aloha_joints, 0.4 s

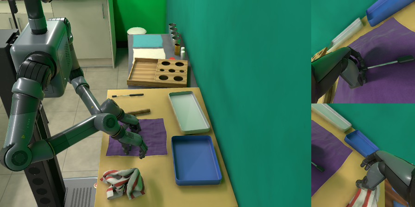R joints -19 48 -28 132 1 -62 50, 411 -238 108, 1 -1 -100, 100 -1 1, 44, tips 17 16 123, 26 77 125, 6 77 125, -15 77 121. L joints 2 13 -62 95 -29 -79 84, 401 0 0, -1 0 -100, -96 -28 1, 1, tips 17 -32 107, 25 -55 109, 6 -45 64, -14 -43 57. Torso joints 787. Base. Camera 425 -1170 1077, 7 80 -60, 100 -8 1
[0.034, 0.235, -1.089, 1.660, -0.498, -1.372, 1.474, 0.01, 0.017, -0.032, 0.107, 0.025, -0.055, 0.109, 0.006, -0.045, 0.064, -0.014, -0.043, 0.057, -0.337, 0.831, -0.489, 2.303, 0.016, -1.075, 0.865, 0.46, 0.017, 0.016, 0.123, 0.026, 0.077, 0.125, 0.006, 0.077, 0.125, -0.015, 0.077, 0.121, 0.787, 0.000, 0.000, 0.000]

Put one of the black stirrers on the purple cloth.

[0.026, 0.267, -1.074, 1.747, -0.478, -1.397, 1.410, 0.20, 0.017, -0.022, 0.109, 0.026, -0.070, 0.109, 0.006, -0.044, 0.074, -0.013, -0.040, 0.066, -0.336, 0.830, -0.490, 2.304, 0.014, -1.076, 0.866, 0.46, 0.017, 0.016, 0.124, 0.026, 0.076, 0.125, 0.006, 0.077, 0.125, -0.016, 0.077, 0.121, 0.787, 0.000, 0.000, 0.000]
